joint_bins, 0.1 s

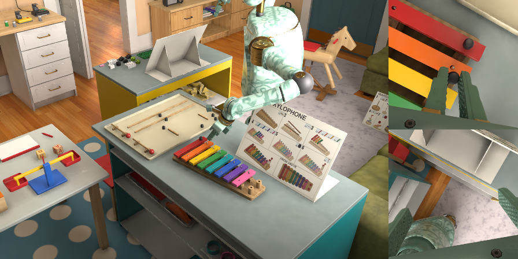R joints 57 127 -19 138 -84 85 -174, 327 -363 382, 41 -2 -91, -2 -100 1, 110. L joints 97 123 -108 116 -93 54 -56, 307 553 102, 46 -21 -86, -42 -91 -1, 15. Torso joints 287. Base. Camera 258 2058 1127, 7 -83 -55, -100 -8 0

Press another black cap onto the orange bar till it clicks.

128 128 128 128 128 128 128 255 128 124 125 127 127 125 132 1 128 128 128 128
